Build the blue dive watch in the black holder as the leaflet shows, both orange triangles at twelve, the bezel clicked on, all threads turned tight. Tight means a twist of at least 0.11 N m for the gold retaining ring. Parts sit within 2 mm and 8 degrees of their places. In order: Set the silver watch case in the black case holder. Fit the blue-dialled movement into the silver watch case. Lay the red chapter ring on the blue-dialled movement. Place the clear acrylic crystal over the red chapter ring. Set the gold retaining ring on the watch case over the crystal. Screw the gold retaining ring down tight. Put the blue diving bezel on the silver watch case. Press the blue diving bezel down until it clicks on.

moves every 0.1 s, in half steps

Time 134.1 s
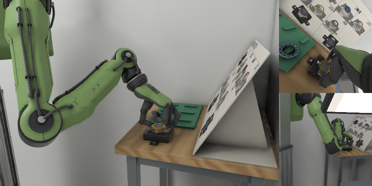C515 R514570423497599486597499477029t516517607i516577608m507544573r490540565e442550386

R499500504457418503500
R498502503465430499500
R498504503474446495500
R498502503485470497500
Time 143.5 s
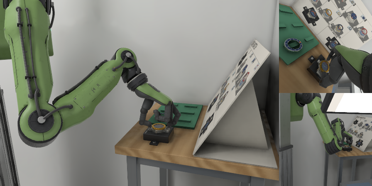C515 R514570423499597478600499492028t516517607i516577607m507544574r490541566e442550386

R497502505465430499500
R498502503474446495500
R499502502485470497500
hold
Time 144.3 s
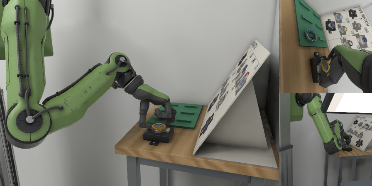C515 R514571423513591461595500532028t516517607i516576607m507544574r490541566e437549382

Rt501505500i501495500
Rt501505500i501495500
Ri499500500
Rt500499499i500498499
Rt500502499i501495498m500500498r500500498
Rm500500497r500500497
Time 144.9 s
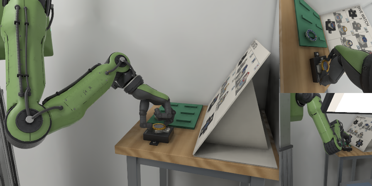C515 R514571423513591461595500532022t516521606i517572607m507544573r490541564e437548382

Rt500502500i500497500m500500497
R500500500502504501500t500503499i500496499m500500497r500500497
R500500500508518503500t500504499i500495499m500500497
R501500498517534504500t501504499m500500497r500501498
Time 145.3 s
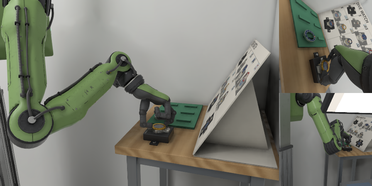C515 R514571423509593464597500524022t515521606i517572607m507544569r490541561e438549383

R502500497521542504500i501494499r500501498
R501500496522544503500t502505499i501493499m500500498r500501498
R501500496522546500500t502506498i501493498m500500498r500501498
R501500496523546498500
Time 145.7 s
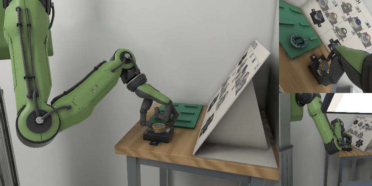C515 R514570423499597478600500493022t515521607i517572607m507544566r490542559e441550386

R501502496523546498500t503507498i501492498m500501498r500501498
R501502496522544495500
R499502494523544494500t503508498m500501498r500500498
R499502494525546490500
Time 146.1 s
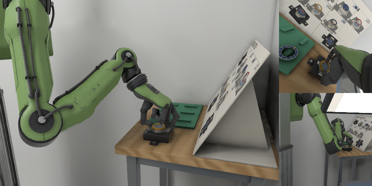C515 R513571424498600495592500462022t515521607i517572607m507545564r490543556e442550386

R498502496528546487500
R496502495526542486500
R499504494518528490500
hold
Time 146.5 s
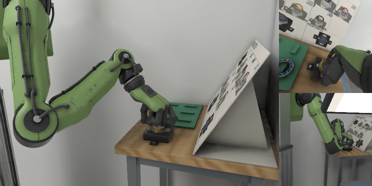C515 R514570424507599510581500441022t514521607i518572607m507545564r490543556e441549384

hold
R499504497t505508498m500500499
Rt504506498i500494498
Rt501502500i500498500
Rt500499500i500501500m500500501
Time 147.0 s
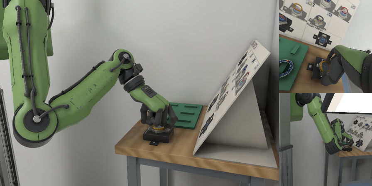C515 R513571424507599510581500441022t514521607i518572607m507545563r490543556e441549384

Rt500497500i500502500
Rt499496500i500504500
Rt499496500
R500498500t501498500i499503500m500499504r500499504
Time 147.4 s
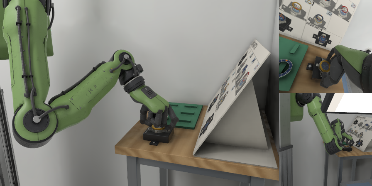C515 R513571423507599510580500440028t513517607i518576607m507545564r490543556e440549384

Rm500499507r500499505
R500498500497496501500t502500500i499501500m500499507r500499505
R502498501488484507500m500500505r500499505
R503496502478468512500m500500503r500499505
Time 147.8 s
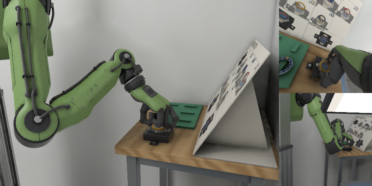C515 R513571423503600505585500447029t515517607i517577607m507544572r490541563e441549384

R502498504468450515500m499500502
R502498504464438515500i499500500
R501500503465432510500m500500501
R499500504465434506500
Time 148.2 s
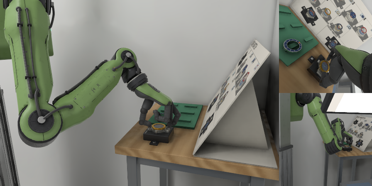C515 R514570423498598480599499488029t515517607i516577607m506544574r490540566e442550386

R498502503472442503500
R499504504478456500500
R499502502488476500500
hold
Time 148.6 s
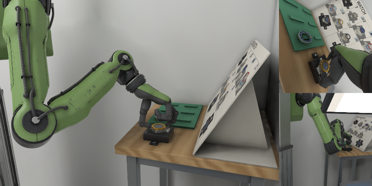C515 R514571423505594467599500515029t515517607i516577607m506544574r490540566e440550384

hold
R502500501500500500500
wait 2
Rt501504500i500496501
Rt501505500
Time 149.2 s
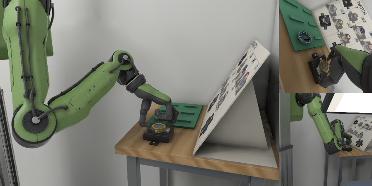C515 R514571423505594467599500515027t516517607i516576608m506544574r490540566e440550384

Ri501495500
Rt501503500i501495500
Rt500500499i500498499
Rt500502499i500497498m500500498r500500498
R498502499502502501500m500500497r500500497
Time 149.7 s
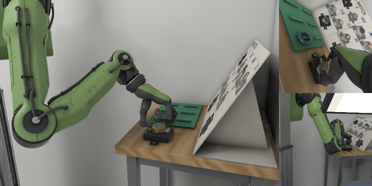C515 R514570423505594467599500515022t516520606i517571607m506544574r490540565e440550385

R498500499509516501500t501504499i501496499m500500497
R499500497516534501500t501504499i501495499m500500497r500500497
R501500498522542500500t501504499i501494499m500500497
R501500498523544498500t502505499i501493499m500500497r500501497
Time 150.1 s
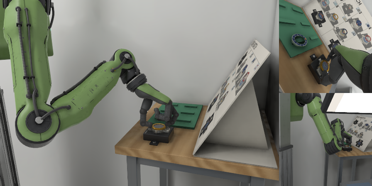C515 R514570423499597476600500496021t515521606i517572607m506544569r490541561e441550386

R499502497521544497500t503506498m500500497
R501502496522544495500i500492498m500500497r500501498
R499502494523546494500t503507498m500500497r500501498
R499502494524546492500
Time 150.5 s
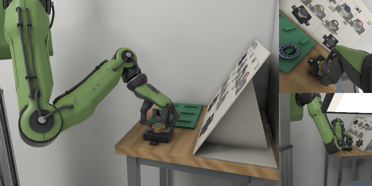C515 R513570424498600493594500465021t514521607i517572607m506544565r490542558e442550386

R498502496528544487500t504508498i501492498m500501498r500501498
R496504495527542484500
R499504494518528490500
R498504496507512497500
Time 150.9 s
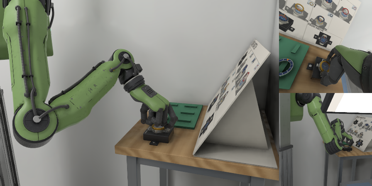C515 R514570424507599510581500442022t514521607i518572607m506545564r490543557e441549384

hold
hold
Rt504506498i500494498m500500499r500500499
R499504497t501502500i500498500m500500499r500500499
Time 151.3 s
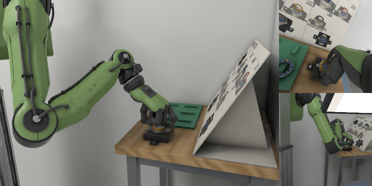C515 R514570424508599510581500441022t514521607i518572607m506545563r490543556e440549384

Rt500499500i500501500m500500501r500500501
Rt500498500i500502500m500500501r500500501
Rt499496500i499504500
Rt499496500i500504500
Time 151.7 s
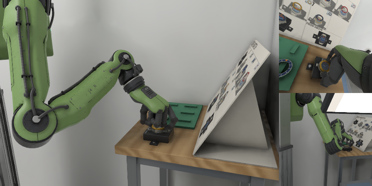C515 R513571423507599510581500441027t513518607i517575607m506545564r490543557e440549384

Rt500497500i499503500m500500501r500499501
R500498500t501499500m500499505r500498504
R500496500t502500500i499501500m500498507r500498506
R500484500498500499500t502500500m500499507r500499506
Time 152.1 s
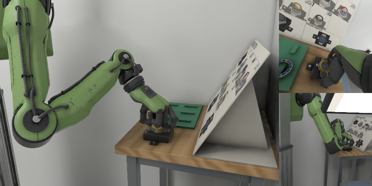C515 R513570423507599510580500441029t514517607i516577607m506543570r490541562e440549384

R500470500497502498500m500500505r500499505
R500464500t501500500
R499468502497502498500m500500502
R499480502
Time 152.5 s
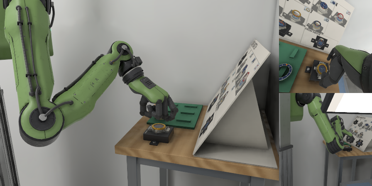C515 R513564423509599508580498440029t516516607i516577607m506543574r490540566e444548384

R500492500
hold
hold
hold
R504496508494486501500
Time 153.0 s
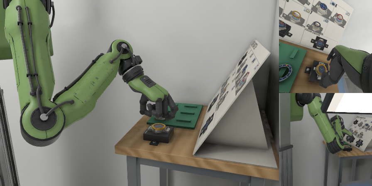C515 R513563423509599507580497440029t516516607i516577607m506543574r490540566e445548384

R508490513488470500500
R511488517486464500500
R510488518486464500500
R508490520486464500500
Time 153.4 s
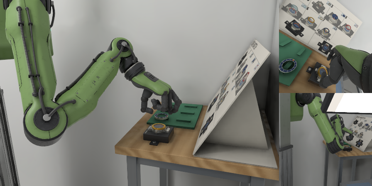C515 R516561427508600499593492463029t516516607i516577607m506543574r490540566e446549386

R507490519485464497500
R507490519485466497500
R506492520484466499500
R507492522482464498500
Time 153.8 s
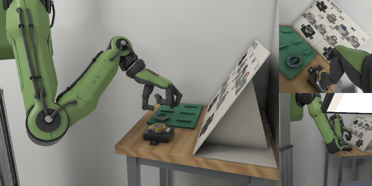C515 R517559430511599489599488489029t516516607i516577607m506543574r490540566e446550388

R505492522483466496500
R505492522483466496500
R503494524483466496500
R503496524483466496500
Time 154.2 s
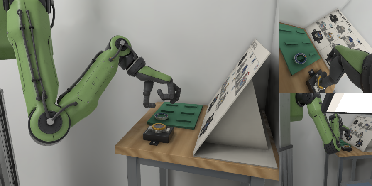C515 R518557434517597481598486515029t516516607i516577607m506543574r490540566e445553392

R503494524482466495500
R502494523482466495500
R501496524482468495500
R501498524483468493500
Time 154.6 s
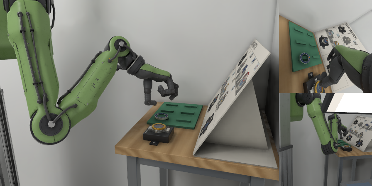C515 R519556439526593473591486540029t516516607i516577607m506543574r490540566e444555397

R501498524481468492500
R500498526480468494500
R500498526480468494500
R499500528479468491500
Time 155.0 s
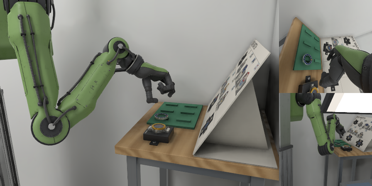C515 R520556444538587467578489561029t516516607i516577607m506543574r490540566e441558403

R499504528479468491500
R499506528479468491500
R497510527479470491500
R497520527479470491500
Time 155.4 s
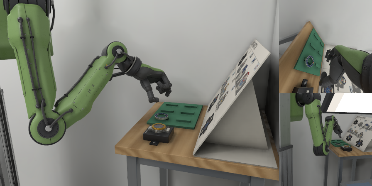C515 R520557449551579465562495579029t516516607i516577607m506543574r490540566e437561410

R497530527479470491500
R497538519487480494500
R498538511494488498500
R499526504
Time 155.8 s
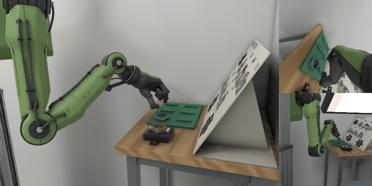C515 R520564452558574465551500586029t516516607i516577607m506543574r490540566e429562413

R499510502500498500500
hold
R500498500
hold
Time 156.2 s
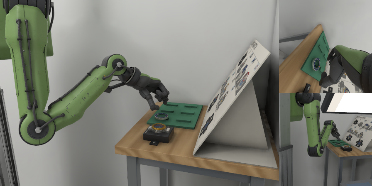C515 R520564453558574466551500586029t516516607i516577607m506543574r490540566e428562413

hold
hold
R502522501
R503540502
R502542501
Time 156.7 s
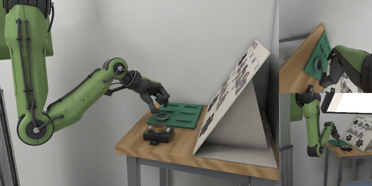C515 R520569453558574466550500586029t516516607i516577607m506543574r490540566e427562413

R502528501500500500500
R499516502
R499506502500500500500
hold
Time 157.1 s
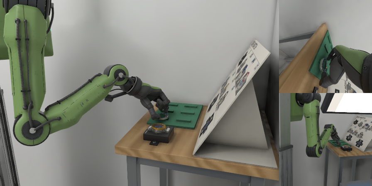C515 R520573453558574467550500587029t516516607i516577607m506543574r490540566e425562413

hold
Rt501505499i500495500
hold
Rt501505500i501495500
Rt500499500i500499500
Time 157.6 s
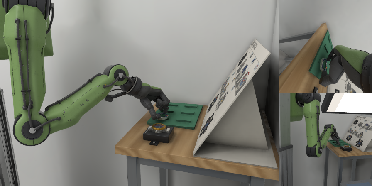C515 R520573453558574467550500587024t516520606i516574608m506543574r490540566e425562413

Rt500501500i501497499m500500499r500500499
Rt500504499i501495498m500500497r500500497
Rt500506499i501494498
Rm500500497r500500497
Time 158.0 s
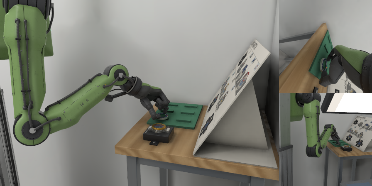C515 R520572453558574467550500587024t516519607i517573607m506543572r490540563e425562413

R500496500t501506498i501493498m500500497r500500497
R500488500m500500497
R500474500m500500497r500501497
R500462500
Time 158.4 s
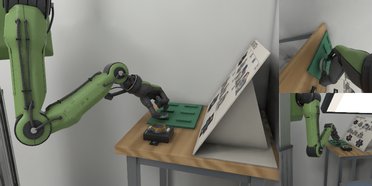C515 R520570453558574466550500586024t517519607i517573608m506543568r490540560e426562413

R500466500t500506498m500500497r500501497
R500482500500500500500
R500496500500500500500m500500497r500501498
hold
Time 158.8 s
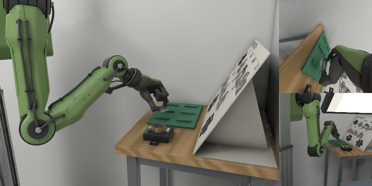C515 R520566453558574466551500586024t517519607i517573608m506544564r490542556e428562414

hold
R500492460500506493500m500501499r500501499
R498486420502510487500
R492486404502508487500
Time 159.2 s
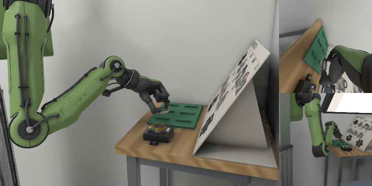C515 R520564443561571464554497584024t517519607i517573608m506544563r490543555e428558400

R487490410
R487492425503500499500
R489492437501498506500
R489496447501498510500
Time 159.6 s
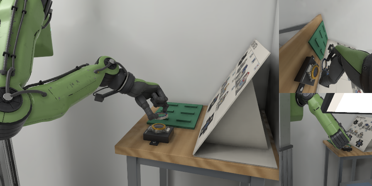C515 R517562427560572465554496584024t517519607i517573608m506544563r490543555e434534365

R491502456498498513500
R494514472498498511500
R498524489
R498520499501500503500
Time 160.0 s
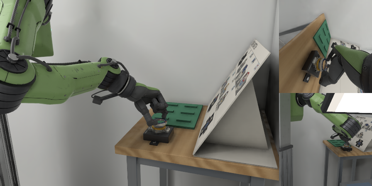C515 R516566423556575465553500585024t517519607i517573608m506544563r490543555e442516355

R498508499
hold
R500502500500500500500
hold
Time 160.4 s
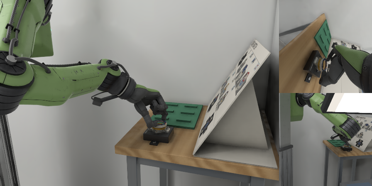C515 R516567422556575466553499585024t517519607i517573608m506544563r490543555e441517355

hold
R500498500
hold
hold
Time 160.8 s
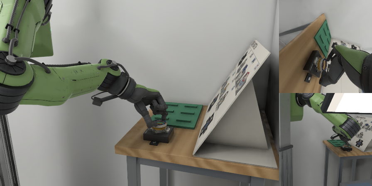C515 R516566422556575466553499585024t517519607i517573608m506544563r490543555e441517355

hold
R500506500
R502510501503500499500
R502510501
R502508501
